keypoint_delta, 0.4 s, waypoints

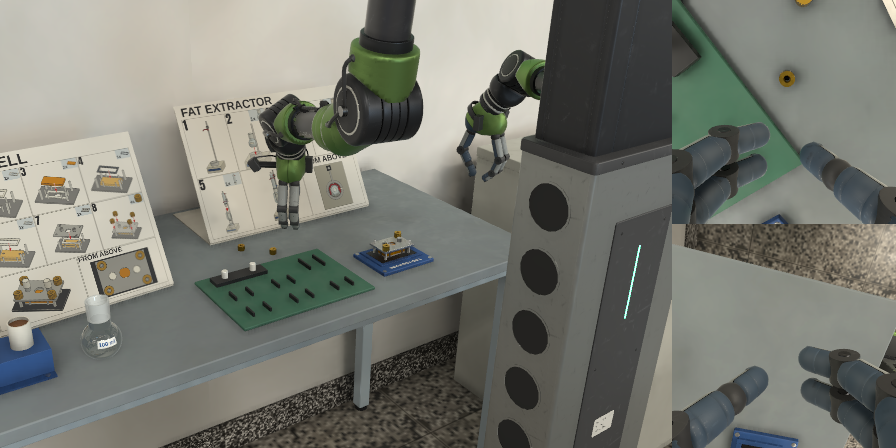R 328 539 1529, 0 100 0, 80 0 -59, 20, tips 0 -19 146, 12 18 146, -12 18 146. L -75 599 1388, 0 100 0, 10 0 100, 20, tips 0 19 146, 12 -18 146, -12 -18 147. Base. Camera 681, 1 40 92, 100 -2 0

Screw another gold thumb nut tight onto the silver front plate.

R500500500496500503503500498t500500500i500501500m500500500 L461529507497500504500500495t500500500i500500500m500500500 B500500500
